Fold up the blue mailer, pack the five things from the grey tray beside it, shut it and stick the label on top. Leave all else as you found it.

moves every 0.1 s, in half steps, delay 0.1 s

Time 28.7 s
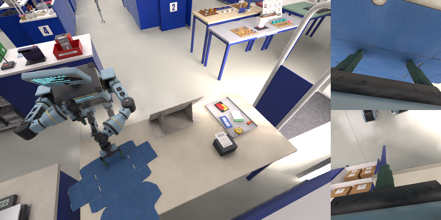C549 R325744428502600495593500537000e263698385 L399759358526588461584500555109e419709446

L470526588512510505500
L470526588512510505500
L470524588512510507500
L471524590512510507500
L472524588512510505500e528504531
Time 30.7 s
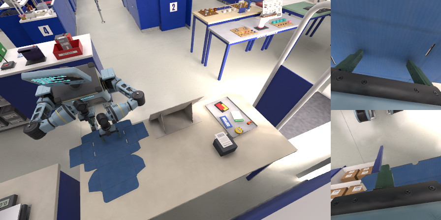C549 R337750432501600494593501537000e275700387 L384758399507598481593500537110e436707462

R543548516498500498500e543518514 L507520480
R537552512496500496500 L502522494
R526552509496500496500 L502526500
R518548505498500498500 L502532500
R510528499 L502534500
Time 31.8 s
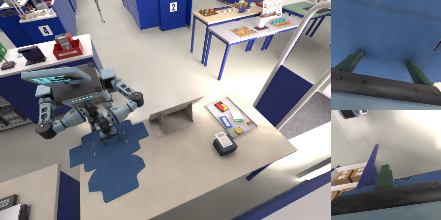C549 R347766434506599486592500538000e287707391 L386760395507598483593500537110e434709460

R505486482482496493500
R504478492486500495500
R503468488490500495500
R499456474494500496500
R494448460496502498500
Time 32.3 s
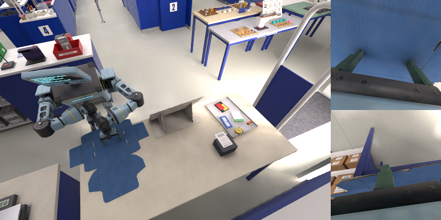C549 R348761429514594470590500543000e287701391 L386760395507598483593500537110e434709460

R491448444498502500500 L500534502502502502500
R493454434504502504500
R494464426512502505500
R496474422518500507500
R494488420520500505500
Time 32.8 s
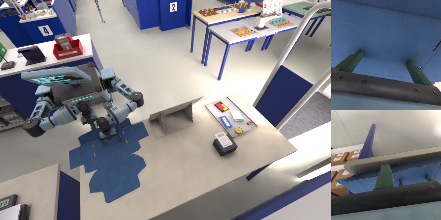C549 R346748416513595473591499542000e276695387 L386760395507598482593500538109e434709459

R494500426520500499500
R498512432516500495500
R503522438512500493500
R509528449506502494500
R514534463500502494500
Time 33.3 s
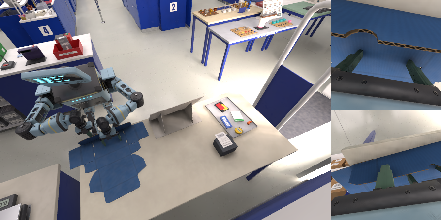C549 R345748399514598489590492543000e264700384 L386760395507598482593500538109e434709460

R511536475
R507534482
R503528490
hold
R490506507504500508500
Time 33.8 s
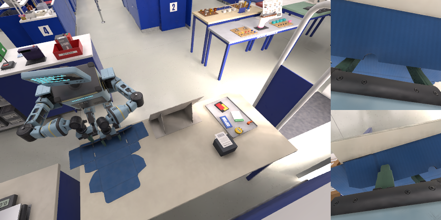C549 R347754393517598488590489542000e263704384 L386760395507598482593500538109e434709459

R473488519509500512500
R446480531511498509500e464482498
R424484538510498503500e434488497
R418506540508500500500e424504500
R426528538506500500500
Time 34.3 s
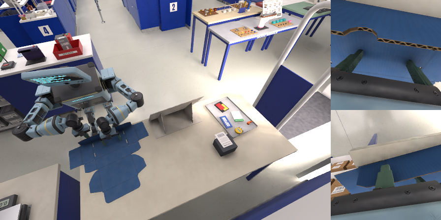C549 R336750399513599493590491542000e255701384 L386760395507598482593500538109e434709460

R450540531506500500500
R477540519
R492526508502500500500
hold
hold
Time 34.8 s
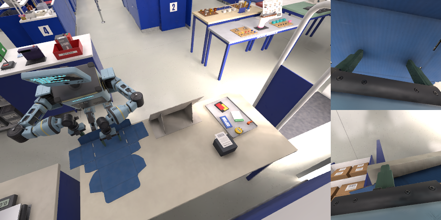C549 R325758406514599497590489542000e244707384 L386760395507598482593500538109e434709460

hold
R495500474498500496500
R490500452495500490500
R485500445495500488500
R489498444495500488500
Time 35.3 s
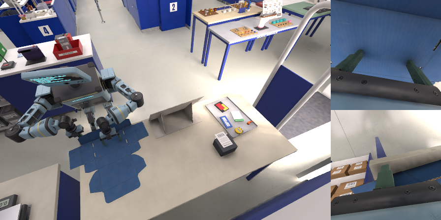C549 R323758400519598495589485542000e240707385 L386760395507598482593500538109e434709459

R511494443493502482500
R537490444493504476500
R554490453497502480500
R564490467505500488500e534500490
R571492484514496497500e559494487 Le502508504
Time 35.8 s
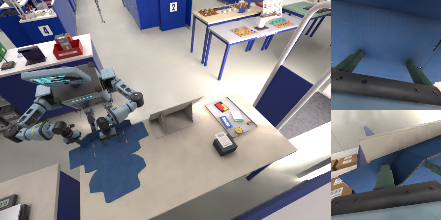C549 R330756387534594491587473542000e234710386 L386760395507598482593500538109e434709460

R572494498520494505500
R563500513520492509500
R549506519519494511500
R537508526517494513500
R530508531515494513500
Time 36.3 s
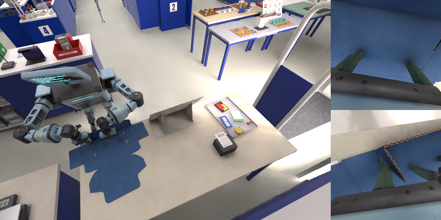C549 R346755389528596509586471541000e253709384 L386760395507598482593500538109e434708459

R520508533509496512500
R512508531503498510500
R505508528501500510500
R503508524500500508500
R499506518500500506500
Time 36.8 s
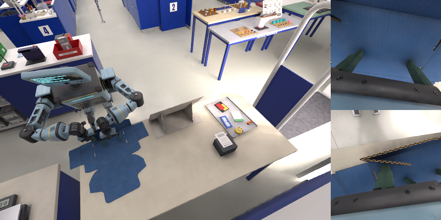C549 R349756398517597515588478542000e263709384 L386760395507598482593500538109e434708459

R501504516
R517500517
R529498517
R516496493502500496500
R490498462499500490500
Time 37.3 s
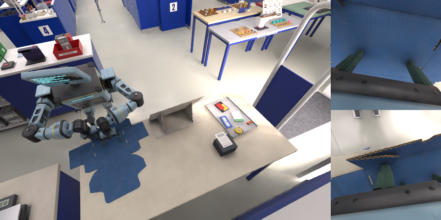C549 R352756403516598515588479543000e268708385 L386760395507598482593500538109e434708460

R465498436493504484500
R452494422489506483500
R451494412485506489500e428492498
R459498408484504499500e454484500
R477500401487502511500
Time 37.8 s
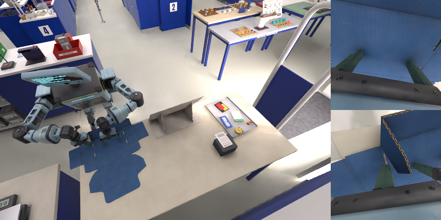C549 R342755384527596505587473541000e252709384 L386760395507598482593500538109e434708460

R493502394493500522500
R501506394499498528500
R501508394499498528500
R501512402497498524500
R501518412497498520500
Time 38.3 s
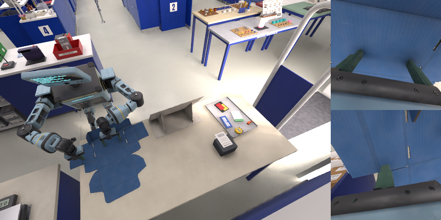C549 R339755356507600501590493543000e263704384 L386760395507598483593500538109e434708459

R502524432499500512500
R504530454
R505530474
R503524490
R504514498
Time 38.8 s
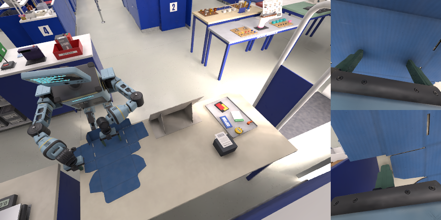C549 R340761343500600500590500543000e277706387 L386760395507598483593500538109e434708459

hold
hold
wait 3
R502504496
hold
R502504498
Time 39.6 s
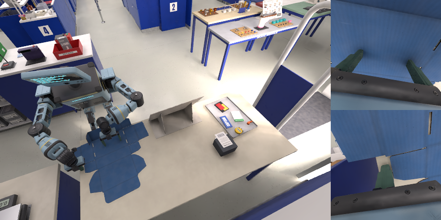C549 R340762343500600499590500543000e277707387 L386760395507598482593500538109e434708459

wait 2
R508506496500498502500
R512506493
R516506497500498500500
R516506501
R514502503
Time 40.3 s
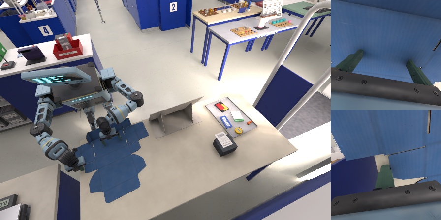C549 R341762342499600499590501544000e280707388 L386760395507598482593500538109e434708459

R510498501
R510492501
R512486501
R514478503
R516472505
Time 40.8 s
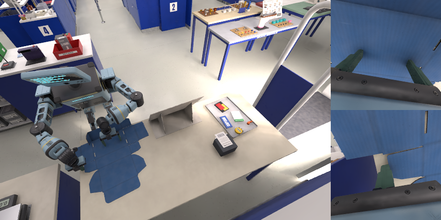C549 R341761342499600499590502544000e281706388 L386760395507598482593500538109e434708460

R520466507
R529462511
R541460516
R551462521502498496500
R561472525504498494500
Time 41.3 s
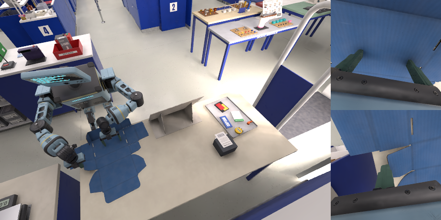C549 R345750344498600499590502544000e285700390 L386760395507598482593500538109e434708460

R566488529506498492500
R563502527505500490500
R559508525505500486500
R557520525507500486500
R551530521507500488500
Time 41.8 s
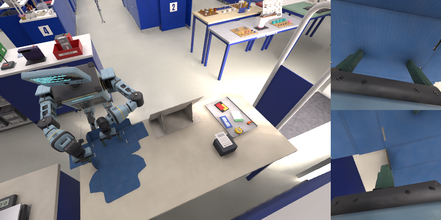C549 R360746351507600503589493544000e296699395 L386760395507598482593500538109e434708460

R543538518505500490500
R533542512504500492500
R522542507502500494500
R514540503 L502532504
R508534502 L502514498504494502500
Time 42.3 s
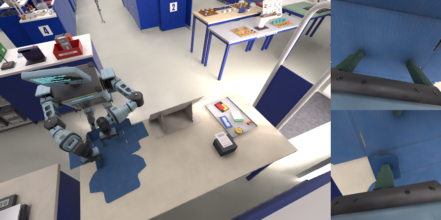C549 R370756356515599507588483544000e300705398 L386760395507598482593500538109e434708459

R506528500 L506490496506488504460
R502518498 L518458505510490505460
R500508500500500500540 L527424523514496505460
R496490500496500502540 L534412542518498507460
R492466506492500504540 L535414558518500509460
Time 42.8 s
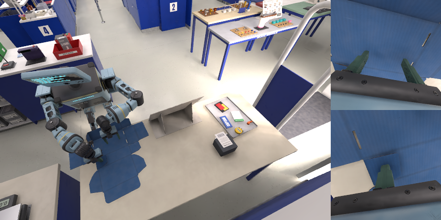C549 R371760357516599507588483544000e301707399 L389752397504599491590500543075e435704460

R489440521486502507540 L528432581512500507460
R490432543480502509540 L519454601504500504460
R498466570480502507540 L516470611500500502468e544486578
R505510590484500505540 L514476613e545486588
R509534598488500505539 L514478613500500502500
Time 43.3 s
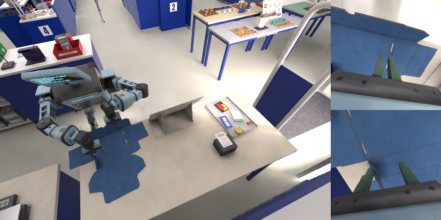C549 R370748366510599493589494544071e291700393 L395735420498600498590502543003e445698476

R511538592488500505500 L514488609
R509546564492500502500 L509528588498500504500
R506550534 L505572558494500506500
R503542512 L501598528492498504500
R500528504 L498602508490500505500e506536540
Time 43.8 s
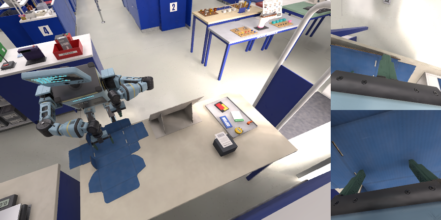C549 R372759385508598484590500544110e291703393 L397740444496600495590506543000e453701499

R500522500500500500500 L496586502492500504500
R498528500 L500560500494500502500
R498530500 L500532498
hold
hold
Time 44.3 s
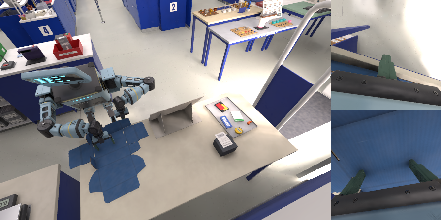C549 R372761386508598483590500545110e291704393 L397759445494599489590510543000e454708506

L502500498
hold
hold
L502502496
L504502494
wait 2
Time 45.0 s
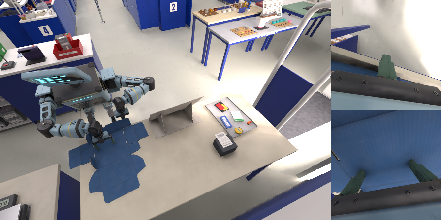C549 R372761386508598483590500545110e291704393 L397759445494599489590511543000e454708506

hold
L519500489500498500500
L541498480498496500500
L563494475488496505500
L572490468478496507500
L556486453472496507500
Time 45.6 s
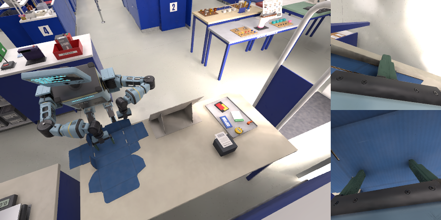C549 R372761386508598483590500545110e291704393 L405758442493599485589513544000e454708512

L527484437474496509500
L502484430483498511500
L484484431493500512500
L467488438507502512500e496498422
L455492446517506511500e491494410
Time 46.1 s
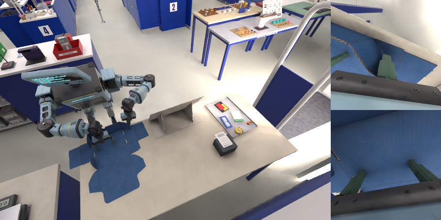C549 R372761386508598483590500545110e291704393 L411754427484593467586529542000e454708512

L452500458520508509500
L455510472520506507500
L457514488520506505500
L460512498518506503500
L464510506516504499500
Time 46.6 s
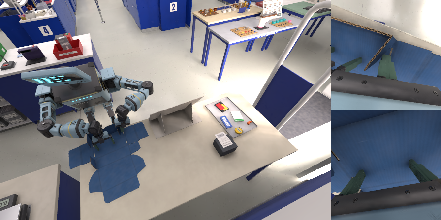C549 R372761386508598483590500545110e291704393 L399754417475596485586529543000e451709491

L468510510512502495500
L475510513508500496500
L479508513506500496500
L470504506
L460500496
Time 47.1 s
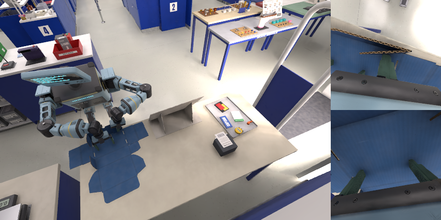C549 R372761386508598483590500545110e291704393 L391756420478597496587522544000e448709483

L472500495502500500500
L492502498
L520502495498500504500
L544498490492498506500
L571492488484496505500e525494563
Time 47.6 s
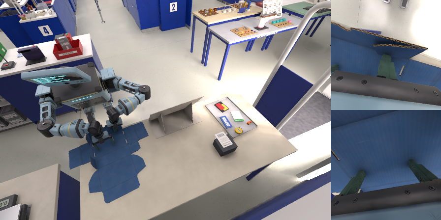C549 R372761386508598483590500545110e291704393 L386756420478597496587522544000e447709481

L592488489478496501500e528488579
L601490483480494495500
L601496471487494489500
L594502451503498484500
L587506437515502481500
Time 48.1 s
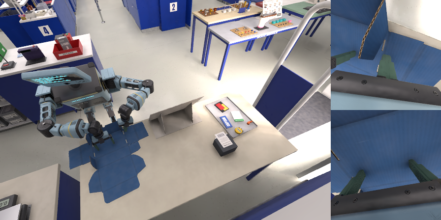C549 R372761386508598483590500545110e291705393 L410753416480596480586527543000e452708496

L583508432519502479500
L583510432519500479500
L579518434519500483500
L573524438515502485500
L554528453507502490500
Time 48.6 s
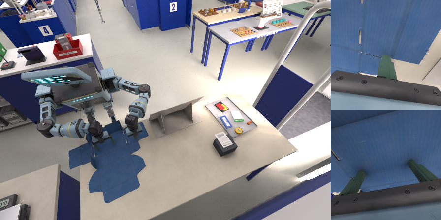C549 R372761386508598483590500545110e291704393 L433755400495600496589506545000e446707477

L532530468
L515528483500500498500
L506522492
hold
hold
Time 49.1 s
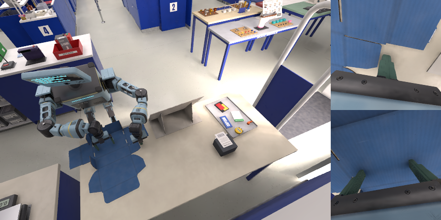C549 R372761386508598483590500545110e291704393 L441761393500600500590500545000e441708469

L498506494
L493506490500502500500
L487504489
L483504489
L490500493e496494492
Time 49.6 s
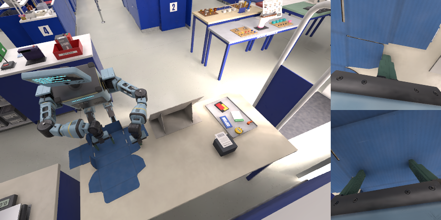C549 R372761386508598483590500545110e291705393 L440761392500600499590500544000e441708468

L492496494e498490496
L492490494
L492486494
L490478493
L487472491
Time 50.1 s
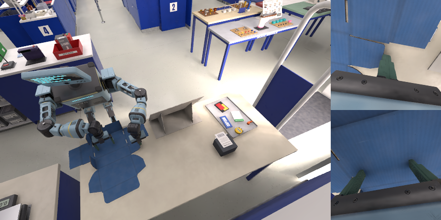C549 R372761386508598484590500545110e291704393 L440759392501600500590499544000e440707468

L481466489
L475462485
L463458480
L453462474
L444474471498500506500
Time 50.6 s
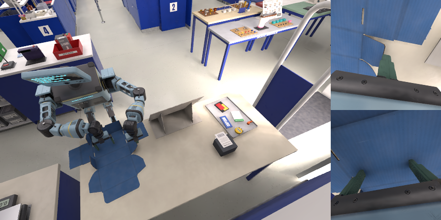C549 R372761386508598483590500545110e291704393 L435748389501600500590499544000e439702465

L438488469497500510500
L440500469495500512500
R498530500 L442508471493500512500
L447520473495500512500
L453530476495500514500
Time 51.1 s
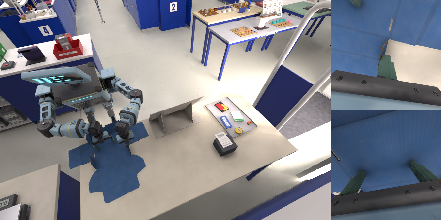C549 R372761386508598483590500545110e291704393 L419746382492600496589509544000e434702459

L461538480495500512500
L471542485497500510500
L479542489
L488540493
L494536494
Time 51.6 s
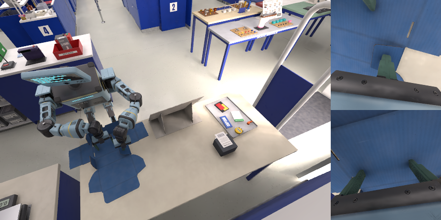C549 R372761386508598483590500545110e291704393 L410755378484598492588517543000e432708457

L498528496
L502518498
L504508498500500500540
L506492498502500498540
L512472497504500494540
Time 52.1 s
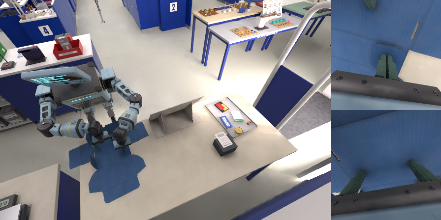C549 R372761386508598483590500545110e291704393 L410759377484598492588517543010e431710456

L514442497504500492526
L518424497503500490500
L532426494505500486500
L546440494507500484500
L548466494507500488500
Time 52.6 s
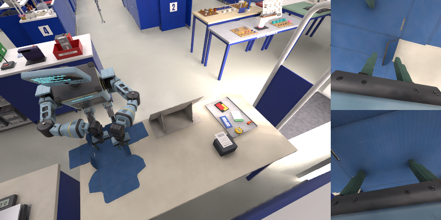C549 R372761386508598483590500545110e291704393 L416742377494600496590507544044e429701454

L542488494506500492500
L526500495
L510500497502500498500
L502502498
hold
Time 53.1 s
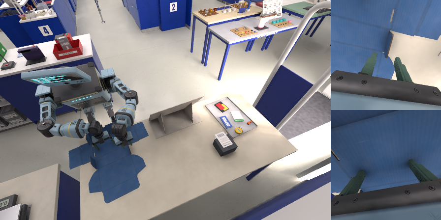C549 R372761386508598483590500545110e291704393 L422738377500600500590500544044e426697452

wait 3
L500504498
hold
L502504496
hold
hold
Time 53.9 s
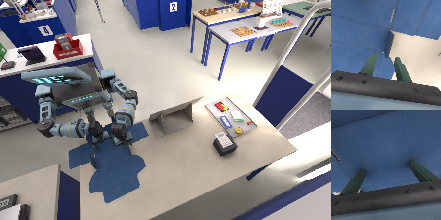C549 R372761386508598483590500545110e291704393 L422739377500600500590500544044e426697452

L502524498500500500497
L500544498
L500560498500500500497
L500564496
L502558498500502500497
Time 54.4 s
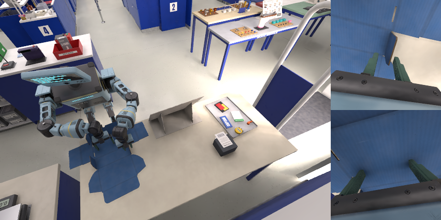C549 R372761386508598483590500545110e291704393 L422748376500600500590500544038e427701452

L502544498
L502526498500500500497
hold
L502504498500500500497
hold
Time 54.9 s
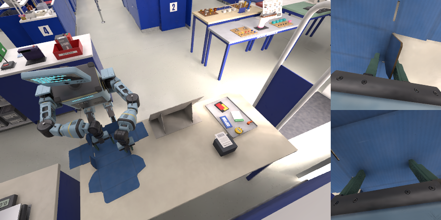C549 R372761386508598483590500545110e291704393 L422756376500600500590500544029e427706452

L500502498500500502497
L500502496
L502502496500500500497
hold
L502502498500500500497
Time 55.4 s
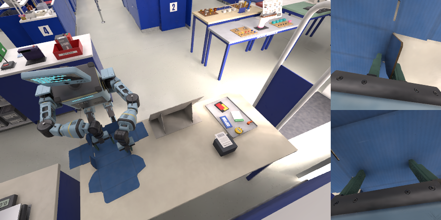C549 R372761386508598483590500545110e291704393 L422756376500600499590500544023e427706452

hold
L502502498500500500497
hold
L502502498502500500497
hold
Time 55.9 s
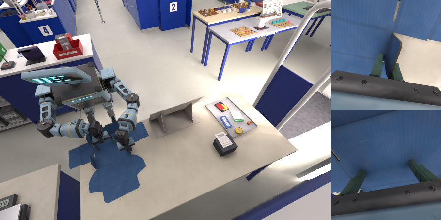C549 R372761386508598483590500545110e291704393 L422756376500600499590500544014e427706452

L500504498500500500497
hold
L502502498500500500497
L502502498
L502502498500500502497
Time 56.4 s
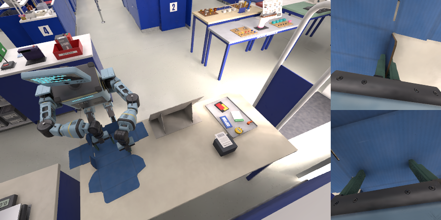C549 R372761386508598483590500545110e291704393 L422756376500600499590500544006e427706452

hold
hold
hold
L498500498500500500500e502490502
L496496500498500498508
L494490502496500498500
